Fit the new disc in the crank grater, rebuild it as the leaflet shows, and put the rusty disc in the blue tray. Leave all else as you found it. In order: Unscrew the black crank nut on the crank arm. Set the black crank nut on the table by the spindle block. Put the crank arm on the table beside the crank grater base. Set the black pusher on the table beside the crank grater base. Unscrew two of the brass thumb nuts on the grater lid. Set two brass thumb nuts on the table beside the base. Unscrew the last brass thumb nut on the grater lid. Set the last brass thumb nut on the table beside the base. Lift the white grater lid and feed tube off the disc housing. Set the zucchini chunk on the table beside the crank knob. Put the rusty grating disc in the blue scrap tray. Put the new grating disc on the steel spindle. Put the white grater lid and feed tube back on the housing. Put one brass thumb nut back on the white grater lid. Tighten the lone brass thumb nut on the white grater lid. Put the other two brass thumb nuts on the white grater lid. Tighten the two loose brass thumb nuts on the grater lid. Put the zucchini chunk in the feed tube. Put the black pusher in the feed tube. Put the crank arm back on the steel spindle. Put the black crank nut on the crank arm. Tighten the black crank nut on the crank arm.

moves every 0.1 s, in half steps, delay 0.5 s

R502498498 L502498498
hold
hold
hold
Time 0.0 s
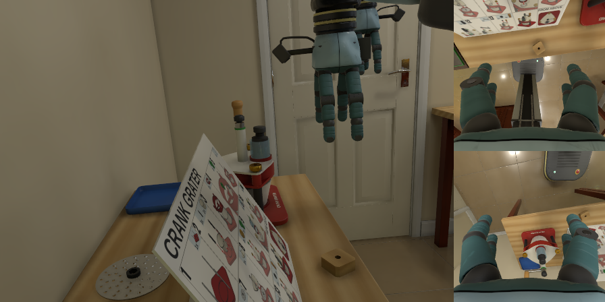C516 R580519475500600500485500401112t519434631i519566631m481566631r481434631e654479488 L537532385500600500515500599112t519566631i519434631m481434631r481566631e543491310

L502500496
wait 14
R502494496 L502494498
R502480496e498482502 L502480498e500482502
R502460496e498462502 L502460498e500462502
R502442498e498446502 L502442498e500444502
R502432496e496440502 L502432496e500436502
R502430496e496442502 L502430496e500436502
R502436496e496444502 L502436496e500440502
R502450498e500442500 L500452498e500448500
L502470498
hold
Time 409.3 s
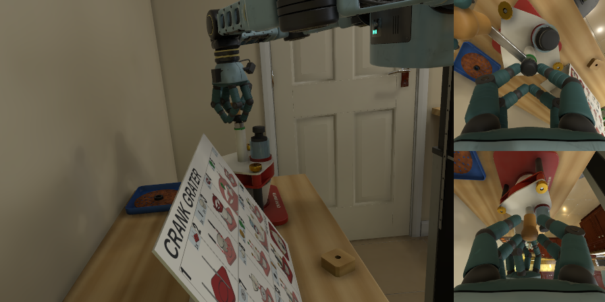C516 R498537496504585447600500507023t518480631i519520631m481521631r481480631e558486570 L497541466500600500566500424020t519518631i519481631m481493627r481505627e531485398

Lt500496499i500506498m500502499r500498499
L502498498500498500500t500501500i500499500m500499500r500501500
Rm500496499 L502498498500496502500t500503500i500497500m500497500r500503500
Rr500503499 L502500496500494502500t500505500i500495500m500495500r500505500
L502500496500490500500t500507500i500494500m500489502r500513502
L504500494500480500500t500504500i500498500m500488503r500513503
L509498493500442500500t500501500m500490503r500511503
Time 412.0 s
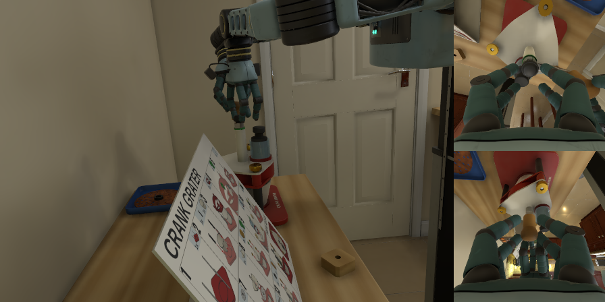C516 R498537496504585447600500507023t518480631i519520631m481520631r481480631e558486570 L504541472501600500447500585032t519524631i519476631m481477631r481524631e531490401

L479500490500346500500
L481500487500346500500
L483500483500348500500
L487500479500348500500
L492500477500354500500e503518492
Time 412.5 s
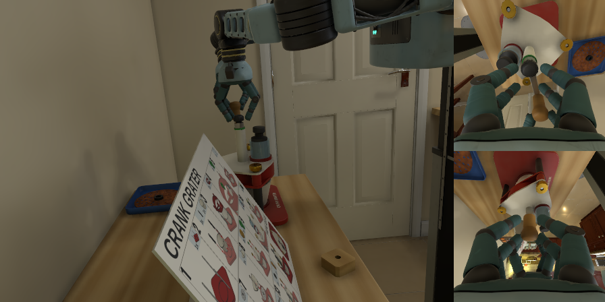C516 R498537496504585447600500507023t518480631i519520631m481520631r481480631e558486570 L500541474500600500400500497032t519524631i519476631m481477631r481524631e532492404

L495498482500392500500
hold
hold
Rm500496500
L502500498500498500500
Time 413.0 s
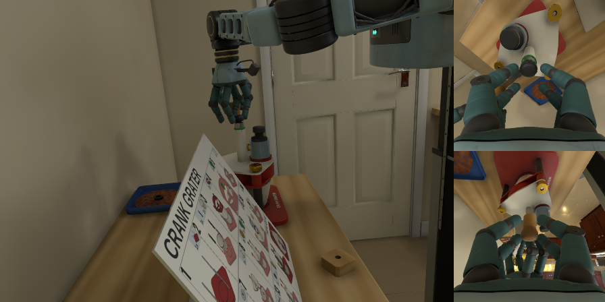C516 R498537496504585447600500507023t518480631i519520631m481520631r481480631e558486570 L496541471500600500452500412032t519524631i519476631m481477631r481524631e532493403

hold
hold
Rm500496499 Lt500495500i500510500m500505500r500495500
L502498498
Lt500495500i500504500m500505500
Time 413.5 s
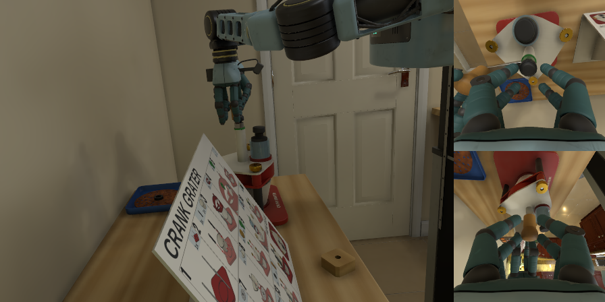C516 R498537496504585447600500507023t518480631i519520631m481520632r481480631e558486570 L495541470500600500487500401032t519524631i519476631m481477631r481524631e532495403

Lt500495500i500498500m500505500r500495500
Lt500499500m500505500
Lt500499499i500502499m500501500r500498500
Lt500495498i500512497m500506498r500494498
Rm500496498 Lt500489496i500518494m500513494r500487495
Lt500486495i500522492m500517492r500483493
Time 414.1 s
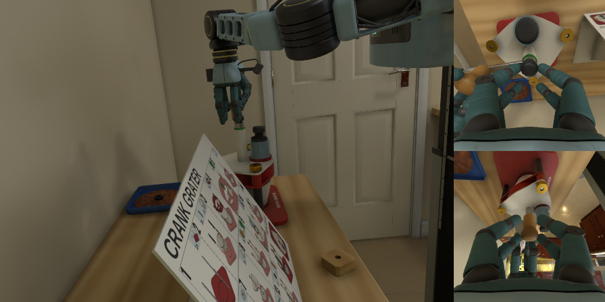C516 R498537496504585447600500507023t518480631i519520631m481520632r481480631e558486570 L495541470500600500487500401024t519519632i519479632m481482631r481519631e532495403

Lr500488494
L504498502500526502500t500486495i500521492m500508497r500492496
Rr500505499 L507498509500570502500
L511498515500614500500r500493497
L515498517500640500500
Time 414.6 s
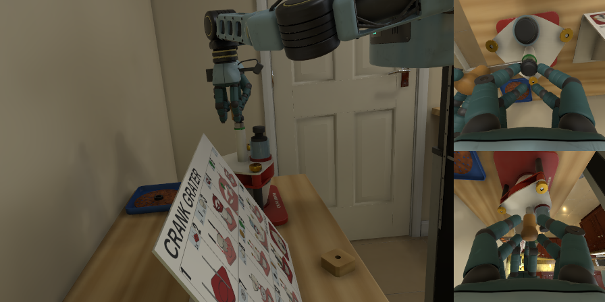C516 R498537496504585447600500507023t518480631i519520631m481520631r481480631e558486570 L495541470500600500487500401021t519518631i519480631m481494627r481507627e532495403

Rm500495499 L519498515500650500500
L523498512500654500500
L526498508500656500500
L528498502500656500500
L528498496500656500500
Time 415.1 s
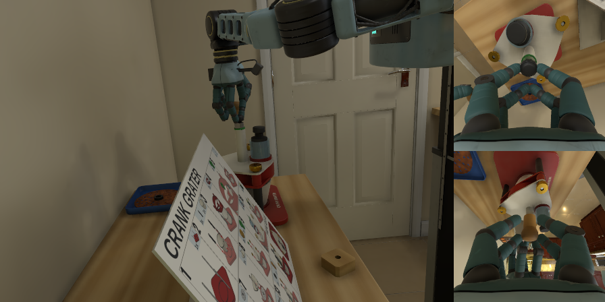C516 R498537496504585447600500507023t518480631i519520631m481521631r481480631e558486570 L496541472500600500443500418020t519517631i519480631m481495627r481507627e532493404

Rm500494499r500504499 L529500490500656500500
L525498486500656500500
L523498482500656500500
L520498477500656500500
Rr500503499 L514500473500656500500
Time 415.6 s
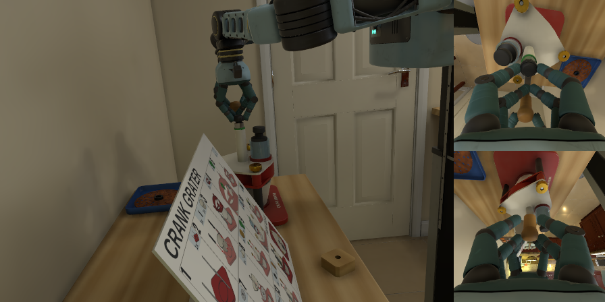C516 R498537496504585447600500507023t518480631i519520631m481521631r481481631e558486570 L500541474500600500400500509020t519517631i519481631m481495627r481507627e532491404

Rm500493499 L510500471500656500500
L504500470500656500500e500500476
L498498470500656500500
L494498472500656500500
L488500475500656500500
